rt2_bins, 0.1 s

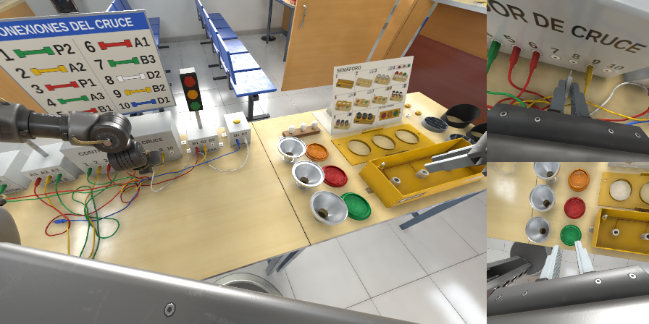R 441 -374 297, 30 30 -91, 71 -71 0, 26. L 498 426 63, 50 25 -83, 44 -90 0, 12. Base. Camera 125 12 615, 62 10 -78, 16 -99 0

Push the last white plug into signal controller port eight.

0 128 128 128 128 128 128 195 132 129 127 128 128 130 255 128 128 128
